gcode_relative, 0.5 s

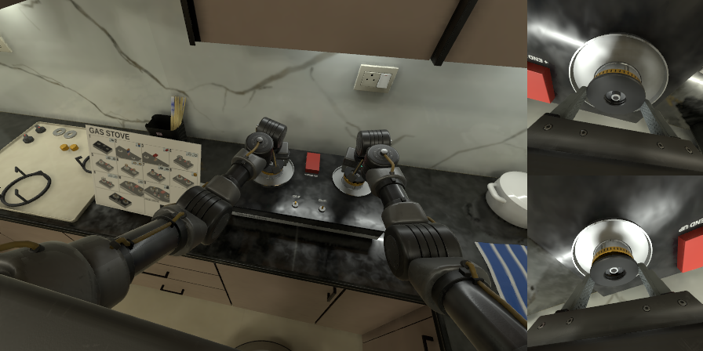R 748 -160 134, 34 -6 -94, 17 99 0, 77. L 730 144 130, 34 6 -94, -17 99 0, 94. Base. Camera 126 19 771, 63 16 -76, 25 -97 0

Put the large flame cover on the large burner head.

T1 G91 G1 X0.2 Y-0.4 Z-3.9 A0.0 B0.0 C0.0 S72.5
T2 G91 G1 X0.0 Y0.0 Z0.0 A0.0 B0.0 C0.0 S88.7
